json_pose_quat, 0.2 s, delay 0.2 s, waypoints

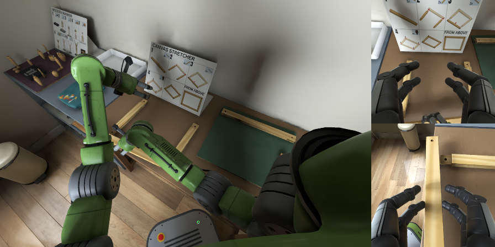R 538 144 56, 43 45 -79, 72 -69 0, 46, tips 18 -31 147, 18 31 146, -18 24 146, -18 -23 146. L 649 -9 264, 41 -49 -77, -76 -64 0, 53, tips 18 35 146, 18 -35 146, -18 -34 146, -18 34 146. Base. Head -19 54. Camera 103 -23 724, 55 -19 -81, -32 -95 0
{"right": {"position": [0.538, 0.144, 0.056], "rotation": [0.129, -0.870, -0.370, -0.300], "gripper": 0.046, "thumb": [0.018, -0.031, 0.147], "index": [0.018, 0.031, 0.146], "middle": [-0.018, 0.024, 0.146], "ring": [-0.018, -0.023, 0.146]}, "left": {"position": [0.649, -0.009, 0.264], "rotation": [0.144, 0.853, -0.396, 0.309], "gripper": 0.053, "thumb": [0.018, 0.035, 0.146], "index": [0.018, -0.035, 0.146], "middle": [-0.018, -0.034, 0.146], "ring": [-0.018, 0.034, 0.146]}, "base": [0.000, 0.000, 0.000], "head": [-0.324, 0.946]}

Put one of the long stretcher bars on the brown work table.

{"right": {"position": [0.538, 0.143, 0.053], "gripper": 0.045, "index": [0.018, 0.030, 0.147], "middle": [-0.018, 0.008, 0.141], "ring": [-0.018, -0.007, 0.141]}, "left": {"position": [0.650, -0.010, 0.264], "rotation": [0.144, 0.852, -0.394, 0.312]}}
